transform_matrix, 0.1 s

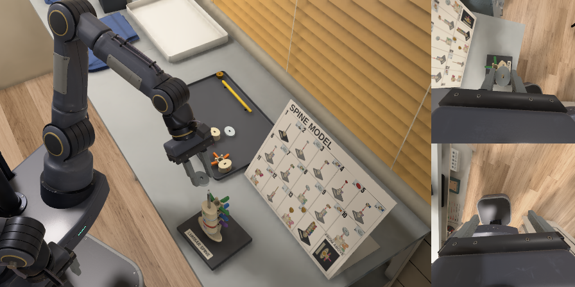R 369 -151 1042, 0 0 -100, 0 -100 0, 110. L 472 255 1058, 46 -16 -87, -33 -94 0, 34. Base. Camera 866 -298 1981, -35 55 -76, 85 53 -1
right matrix: 1.000 0.000 -0.002 0.369 0.000 -1.000 -0.001 -0.151 -0.002 0.001 -1.000 1.042; gripper: 0.110
left matrix: 0.822 -0.331 0.464 0.472 -0.288 -0.943 -0.165 0.255 0.492 0.002 -0.870 1.058; gripper: 0.034
base: 0.000 0.000 0.000

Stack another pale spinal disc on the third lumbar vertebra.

right matrix: 1.000 0.000 -0.001 0.370 0.000 -1.000 -0.001 -0.151 -0.001 0.001 -1.000 1.042
left matrix: 0.818 -0.332 0.469 0.491 -0.291 -0.943 -0.161 0.249 0.496 -0.005 -0.868 1.057; gripper: 0.029
